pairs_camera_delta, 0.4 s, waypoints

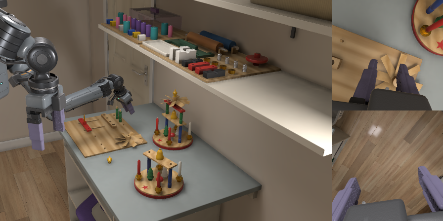R -294 62 962, -4 91 41, -23 39 -89, 94. L -202 -1 2128, 30 72 62, 65 32 -69, 33. Base. Camera 1043, 4 -91 -41

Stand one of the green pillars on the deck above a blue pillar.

R: position x=+0 y=+0 z=+0 | L: position x=-55 y=-32 z=+135 rotation rx=+0.7 ry=-12.0 rz=-5.6 | base forward=+0 left=+0 turn_left=+0.0
